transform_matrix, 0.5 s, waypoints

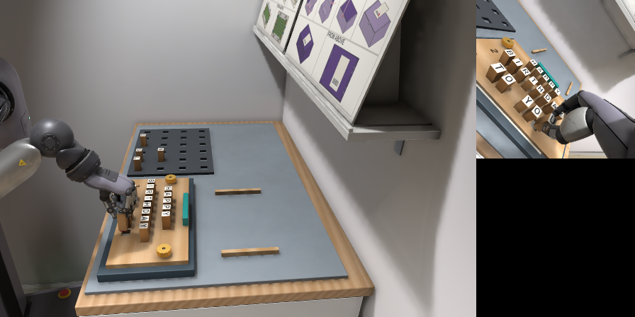R 352 -399 90, 0 0 -100, 98 -18 0, 5, tips 12 27 104, 13 51 105, 6 38 53, -8 35 47. Base. Camera 389 -1061 552, 26 84 -47, 96 -28 3
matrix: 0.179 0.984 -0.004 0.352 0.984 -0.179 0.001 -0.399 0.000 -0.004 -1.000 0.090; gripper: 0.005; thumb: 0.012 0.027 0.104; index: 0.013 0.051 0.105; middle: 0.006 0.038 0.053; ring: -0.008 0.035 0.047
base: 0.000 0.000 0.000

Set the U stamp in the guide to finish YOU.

matrix: 0.180 0.984 0.005 0.354 0.984 -0.180 0.001 -0.398 0.002 0.005 -1.000 0.087; gripper: 0.000; thumb: 0.014 0.040 0.100; index: 0.015 0.038 0.100; middle: 0.006 0.038 0.052
